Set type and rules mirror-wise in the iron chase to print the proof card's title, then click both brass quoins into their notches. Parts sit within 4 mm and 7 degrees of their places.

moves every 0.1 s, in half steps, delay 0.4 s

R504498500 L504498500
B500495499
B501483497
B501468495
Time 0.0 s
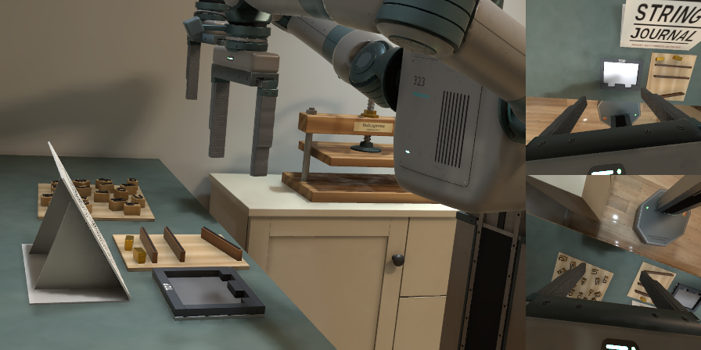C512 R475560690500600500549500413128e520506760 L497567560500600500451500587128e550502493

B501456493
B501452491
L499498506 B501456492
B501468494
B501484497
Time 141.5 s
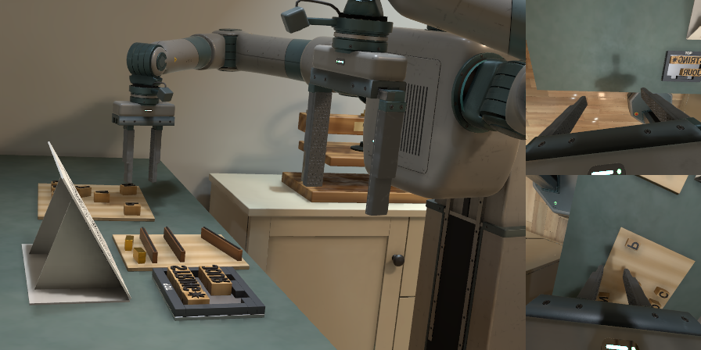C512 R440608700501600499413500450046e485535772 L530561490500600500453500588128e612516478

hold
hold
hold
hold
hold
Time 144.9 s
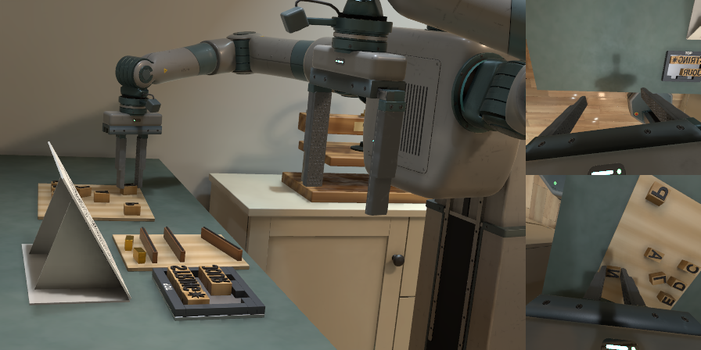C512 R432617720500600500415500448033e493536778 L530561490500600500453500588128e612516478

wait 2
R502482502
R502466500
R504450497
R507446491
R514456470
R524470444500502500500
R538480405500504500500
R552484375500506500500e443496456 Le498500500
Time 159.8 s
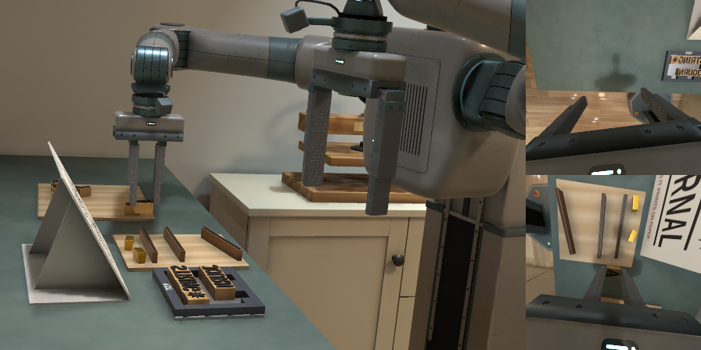C512 R454605636500600501404500471033e452533723 L530561490500600500453500588128e612516478

R601504323498498500500
R601504323
R601506323
R599506325
R589508341
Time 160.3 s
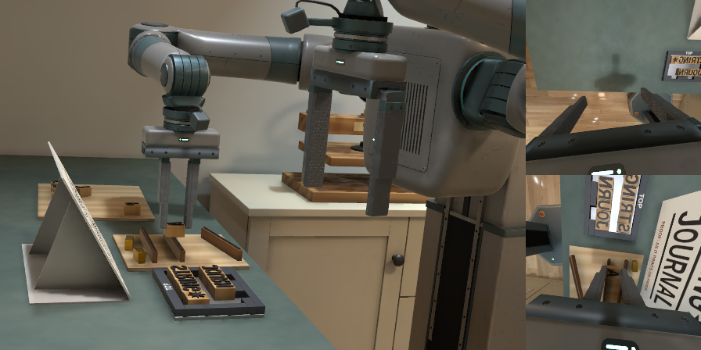C512 R473606601500600501404500471033e447532685 L530561490500600500453500588128e612515478

R576508363
R557510398
R538508431
R521506462
hold
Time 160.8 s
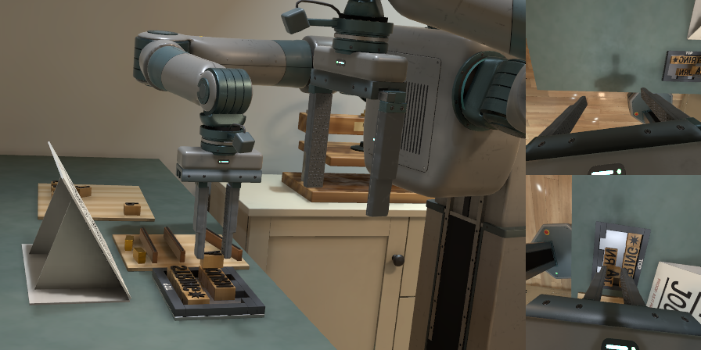C512 R491608567500600502405501470033e456535647 L530561490500600500453500588128e612515478

hold
hold
hold
hold
hold
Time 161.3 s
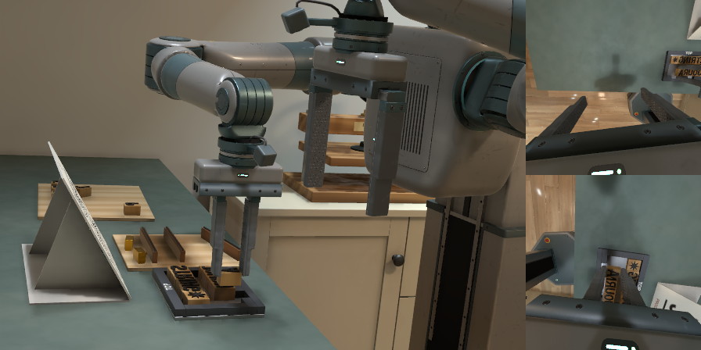C512 R498609555500600501405500470033e463536633 L530561490500600500453500588128e612515478

R501498504
R501498506
hold
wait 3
R501510504500498500500
R501524504
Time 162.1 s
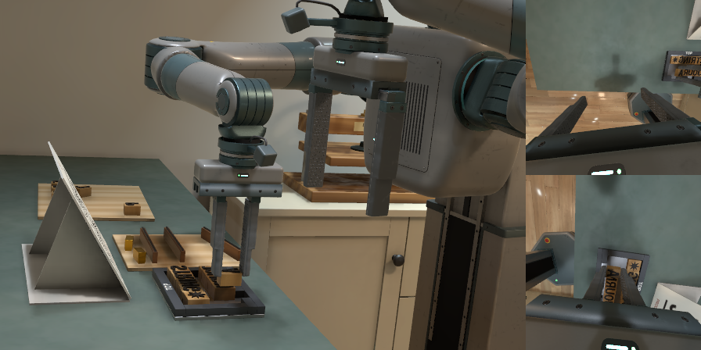C512 R498609556500600500405500470033e463536633 L530561490500600500453500588128e612515478

R499538504
R499542506
R499536506
R499526506
hold
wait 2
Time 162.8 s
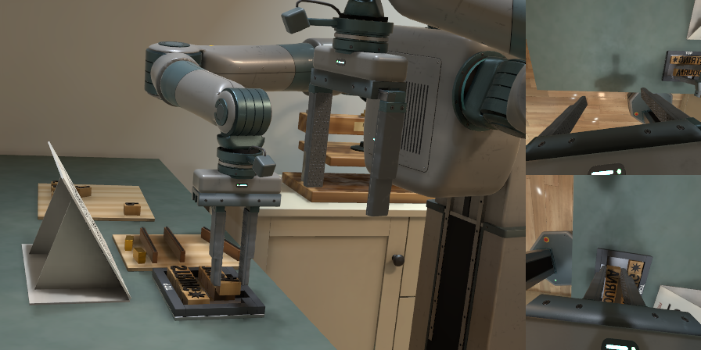C512 R498614556500600501405500469033e463539633 L530561490500600500453500588128e612515478

hold
R500498502500500500510
R500498502500500500505
hold
hold
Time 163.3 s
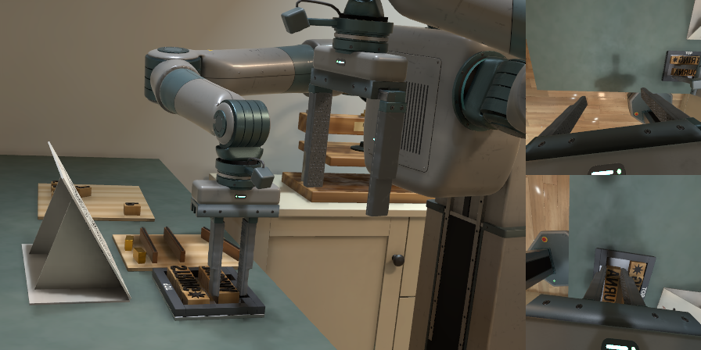C512 R497617556500600500405500469033e463541634 L530561490500600500453500588128e612515478

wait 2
R502478502
R499460506498502500500
R488450526498512500500
R472456553500524500508
R449468591500542500500
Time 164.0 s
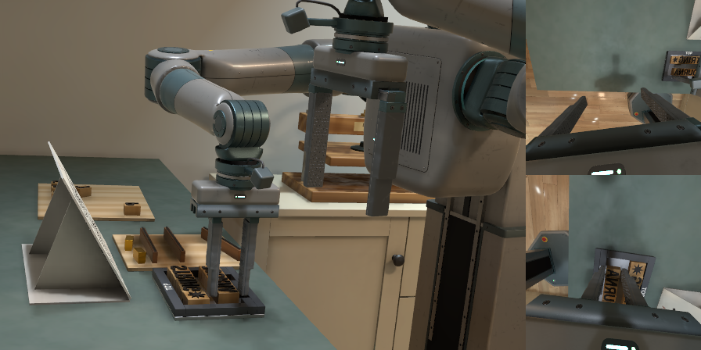C512 R497617556500600501405500469038e463541633 L530561490500600500453500588128e612515478

R430478622500556500500
R413484649500570500500
R406486664500578500500
R401488673502582500500
R399490677502584500500
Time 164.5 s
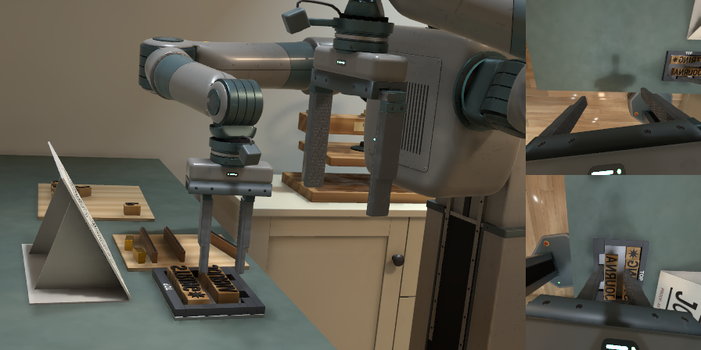C512 R493610564500600500402500482046e459537640 L531561490500600500453500588128e612515478

R398492679502586500500e475492698
R398492679502586500500e490492698
R398494679502586500500e504494698
R398494679502586500500e517492690
R398496679502586500500
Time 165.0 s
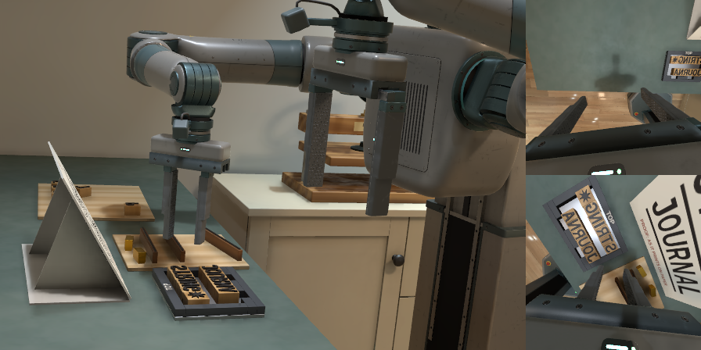C512 R474608595500600500406500534046e448536672 L530561490500600500453500588128e612515478

R398496679502584500500
R398496679502584500500
R398498679502584500500
R398500679502586502500e562496640
R397500677502586502500
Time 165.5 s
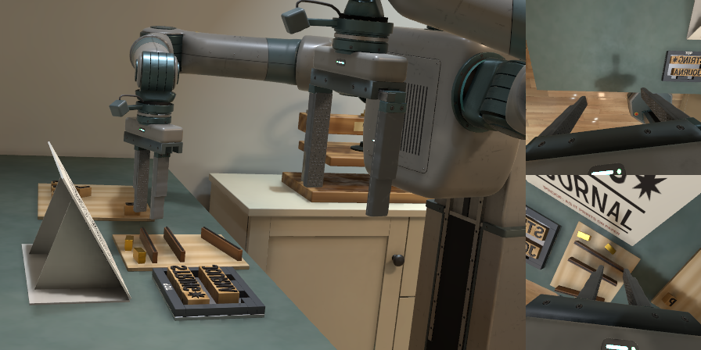C512 R454607629500600500440500580046e449535711 L530561490500600500453500588128e612516478

R397500677502586502500
R397502677500584502500
R397504677500584502500
R401506675500582502500
R409506661502576502500e535498547
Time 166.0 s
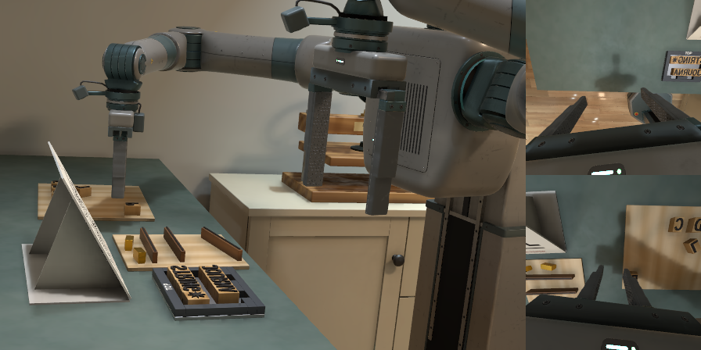C512 R434607663501600500492500600046e460534741 L530561490500600500453500588128e612515478

R422506639502566502500
R441506604502550502500
R460508571502534502500
R480506539
hold
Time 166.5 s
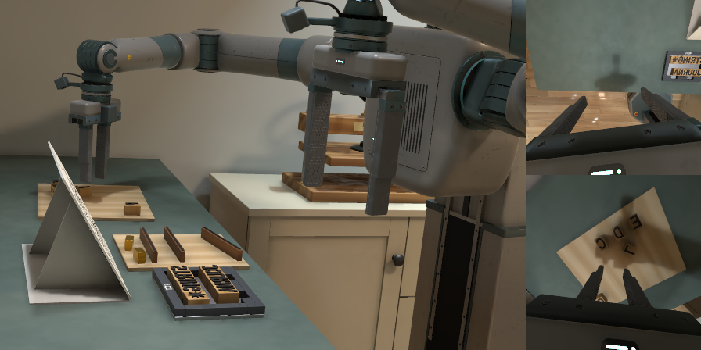C512 R414608696501600500545500589046e471535758 L530561490500600500453500588128e612515478

hold
hold
hold
R502498500500502500500
hold
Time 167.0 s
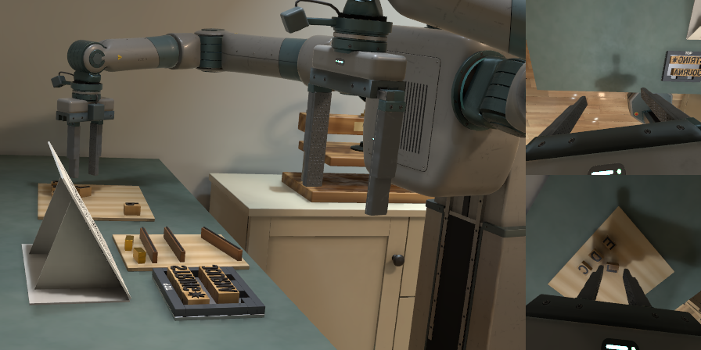C512 R408610708501600500562499579046e474535761 L530561490500600500453500588128e612515478

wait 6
R502498498
hold
hold
hold
hold
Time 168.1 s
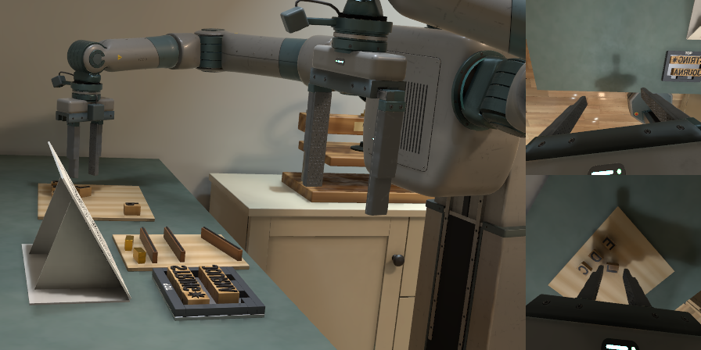C512 R408610708501600501562499578046e474535761 L530561490500600500453500588128e612515478

R502514500500498500493
R500530498
R500540498
R500538498498498502500
R502526500
R502514502
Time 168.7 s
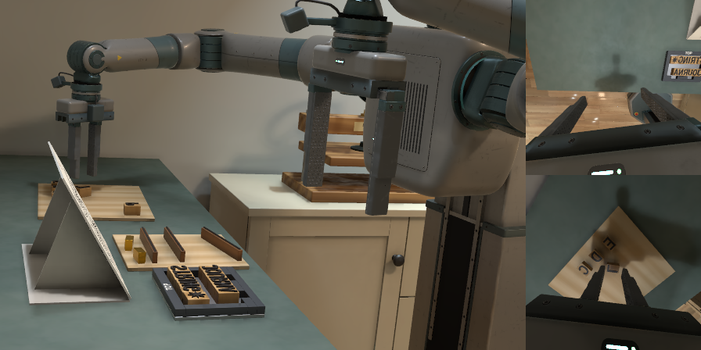C512 R408611707501600501562499578039e473535761 L530561490500600500453500588128e612515478

R502504502500500500500
hold
hold
hold
hold
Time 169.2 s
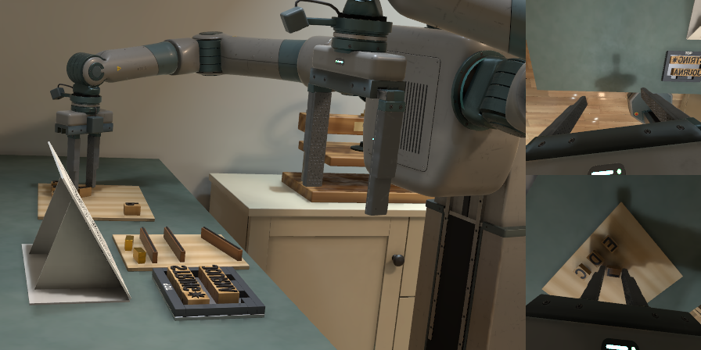C512 R407617707500600500561500579039e473537760 L530561490500600500453500588128e612515478

R502498500500500500490
hold
hold
R502498500500500500493
hold
R502498502500500502504
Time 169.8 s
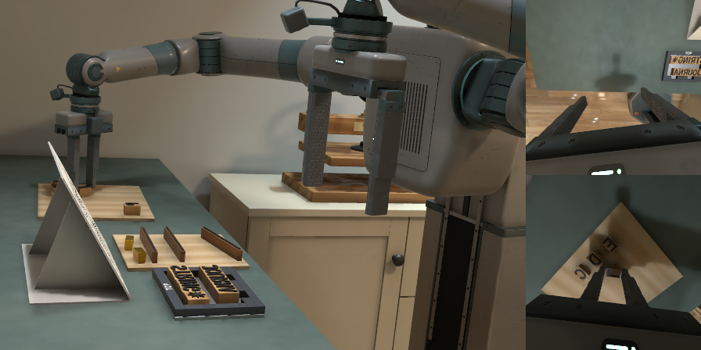C512 R407617707500600500561500579033e473537760 L530561490500600500453500588128e612515478

hold
hold
R502498500500500500500
hold
hold
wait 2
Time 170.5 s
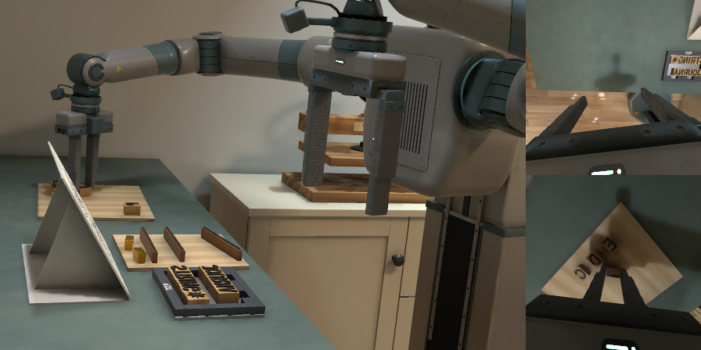C512 R407617707500600500561500579033e473537760 L530561490500600500453500588128e612515478

R502482500
R502466500
R504450497
R509446493500496500500
R520454473500486500500
R533468449500476500500
R550480416500460500500e481492479
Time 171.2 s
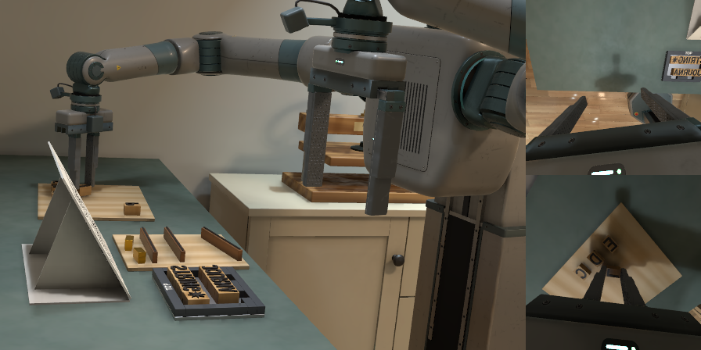C512 R407615707500600500561500579033e473537760 L530561490500600500453500588128e612515478

R566486387500448500500e473492468
R582488362500436498500e463494453
R592490346500430498500e455496442
R599490339500426498500e446498425
R600492335500424498500e442500414
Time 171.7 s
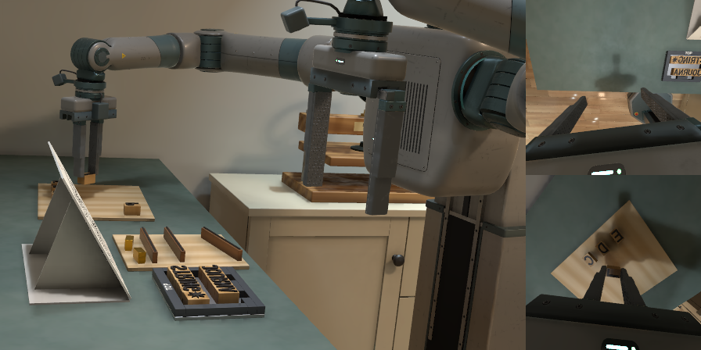C512 R411608701500600501553500585033e473535760 L530561490500600500453500588128e612515478

R602492335498422498500e438498398
R600494335498422498500
R600496335498422498500
R600496335500422498500
R600498335500422498500e444504347
